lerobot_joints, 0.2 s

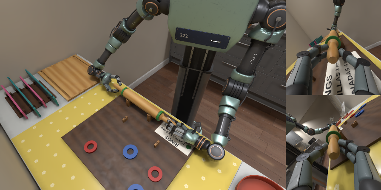R joints -22 45 52 143 -104 -6, 243 -397 71, 32 95 0, 73 -24 -64, 25, tips 0 -22 145, 12 20 146, -12 20 146. L joints 10 -4 59 79 -105 -54, 367 -23 71, -31 -95 -1, -80 27 -53, 25, tips 0 22 145, 12 -20 146, -12 -21 146. Torso joints 823. Base. Camera 860 47 767, -63 -29 -72, -40 91 -1
{"right_j1.pos": -22.1, "right_j2.pos": 45.1, "right_j3.pos": 52.1, "right_j4.pos": 142.9, "right_j5.pos": -103.5, "right_j6.pos": -6.4, "right_grip.pos": 19, "right_thumb_x.pos": 0.0, "right_thumb_y.pos": -21.7, "right_thumb_z.pos": 145.3, "right_index_x.pos": 11.5, "right_index_y.pos": 20.3, "right_index_z.pos": 146.3, "right_middle_x.pos": -11.5, "right_middle_y.pos": 19.5, "right_middle_z.pos": 146.0, "left_j1.pos": 10.0, "left_j2.pos": -4.2, "left_j3.pos": 59.1, "left_j4.pos": 79.5, "left_j5.pos": -104.8, "left_j6.pos": -53.8, "left_grip.pos": 20, "left_thumb_x.pos": 0.0, "left_thumb_y.pos": 21.7, "left_thumb_z.pos": 145.4, "left_index_x.pos": 11.5, "left_index_y.pos": -20.2, "left_index_z.pos": 146.2, "left_middle_x.pos": -11.5, "left_middle_y.pos": -20.9, "left_middle_z.pos": 146.4, "t1.pos": 822.8, "forward.pos": 0.0, "left.pos": 0.0, "turn_left.pos": 0.0}

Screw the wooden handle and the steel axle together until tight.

{"right_j1.pos": -22.2, "right_j2.pos": 45.0, "right_j3.pos": 52.1, "right_j4.pos": 142.8, "right_j5.pos": -103.4, "right_j6.pos": -30.3, "right_grip.pos": 20, "right_thumb_x.pos": 0.0, "right_thumb_y.pos": -21.4, "right_thumb_z.pos": 145.1, "right_index_x.pos": 11.5, "right_index_y.pos": 20.8, "right_index_z.pos": 146.2, "right_middle_x.pos": -11.5, "right_middle_y.pos": 19.9, "right_middle_z.pos": 145.9, "left_j1.pos": 9.9, "left_j2.pos": -4.1, "left_j3.pos": 59.2, "left_j4.pos": 79.8, "left_j5.pos": -105.1, "left_j6.pos": -26.2, "left_grip.pos": 21, "left_thumb_x.pos": 0.0, "left_thumb_y.pos": 22.5, "left_thumb_z.pos": 145.4, "left_index_x.pos": 11.5, "left_index_y.pos": -20.9, "left_index_z.pos": 146.2, "left_middle_x.pos": -11.5, "left_middle_y.pos": -21.4, "left_middle_z.pos": 146.4, "t1.pos": 822.8, "forward.pos": 0.0, "left.pos": 0.1, "turn_left.pos": 0.0}
